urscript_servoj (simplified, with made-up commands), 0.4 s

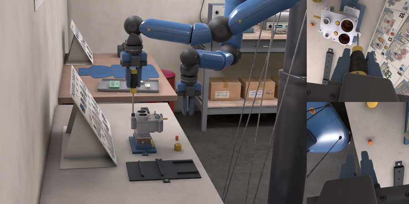R joints -25 -2 105 0 -103 -45, 388 -72 132, 0 -1 -100, 94 -33 0, 14. L joints -32 51 47 0 -97 109, 609 -116 261, 0 0 -100, 97 -23 0, 29. Torso joints 840. Base. Camera 1352 1521 746, -43 -85 -30, -89 45 2
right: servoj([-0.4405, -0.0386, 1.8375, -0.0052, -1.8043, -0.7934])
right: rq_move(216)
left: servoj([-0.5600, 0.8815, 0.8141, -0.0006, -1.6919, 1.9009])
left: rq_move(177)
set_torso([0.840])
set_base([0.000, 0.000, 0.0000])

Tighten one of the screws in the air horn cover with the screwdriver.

left: servoj([-0.5593, 0.8824, 0.8081, 0.0010, -1.6863, 1.4660])
left: rq_move(255)
set_base([0.000, 0.000, -0.0001])
